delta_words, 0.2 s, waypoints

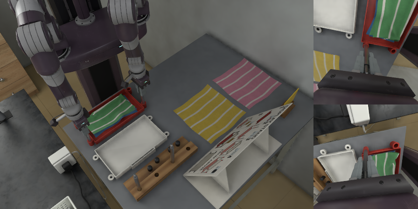R -392 1004 632, 0 100 0, -64 1 77, 15. L -148 1005 837, 0 100 0, -65 0 76, 15. Base. Camera 1122, -6 80 60, 100 8 0

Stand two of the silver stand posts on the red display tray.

R up 2 tipaway 0 close 15 L up 3 tipaway 0 close 15 B500500500
